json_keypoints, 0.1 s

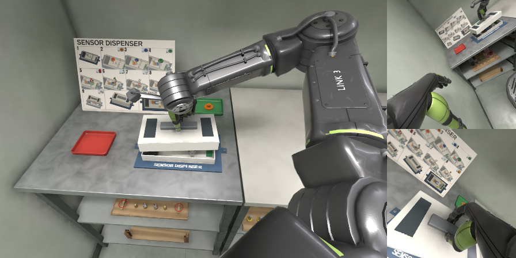R 472 -267 929, 1 1 -100, 77 -64 0, 21, tips 14 30 123, 24 66 125, 9 67 125, -10 43 56, -22 42 51. L 268 414 1075, 0 0 -100, -85 53 0, 96, tips 15 12 123, 21 -106 124, 4 -106 125, -13 -107 122, -28 -104 102. Base. Head -36 45. Camera 87 -47 1350, 57 -41 -71, -59 -81 0
{"right": {"points": [471.5, -267.8, 1048.6, 456.5, -253.6, 928.6, 488.5, -280.0, 928.7], "thumb": [13.8, 30.2, 123.2], "index": [24.2, 65.8, 125.1], "middle": [9.2, 67.5, 125.3], "ring": [-10.0, 43.1, 55.8], "little": [-21.8, 41.9, 50.5]}, "left": {"points": [268.5, 414.4, 1194.8, 218.8, 445.0, 1074.9, 317.5, 383.9, 1074.7], "thumb": [15.0, 12.0, 123.1], "index": [21.1, -105.7, 124.2], "middle": [4.0, -106.2, 125.3], "ring": [-12.5, -106.9, 121.5], "little": [-28.1, -104.4, 102.2]}, "base": [0.0, 0.0, 0.000], "head": [-0.628, 0.788]}

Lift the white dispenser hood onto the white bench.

{"right": {"points": [471.4, -269.3, 1062.6, 462.2, -259.6, 942.6, 482.9, -276.7, 942.6], "thumb": [18.3, 51.2, 115.7], "index": [22.3, 55.8, 122.1], "middle": [5.5, 54.5, 120.3], "ring": [-10.1, 43.7, 55.3], "little": [-21.4, 41.9, 50.5]}, "left": {"points": [268.3, 414.5, 1194.8, 218.7, 445.0, 1074.9, 317.4, 384.0, 1074.7]}, "base": [0.0, 0.1, 0.000], "head": [-0.625, 0.788]}
